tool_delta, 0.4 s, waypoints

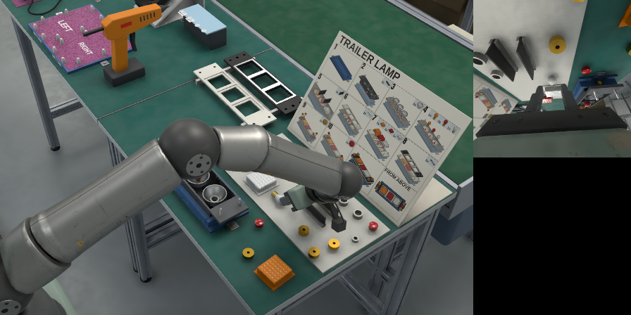R 138 1025 906, -36 79 50, -82 0 -58, 36. Base. Camera 1089, 1 70 71, 100 -1 0

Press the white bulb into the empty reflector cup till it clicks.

R507500504500492500500 B500500500
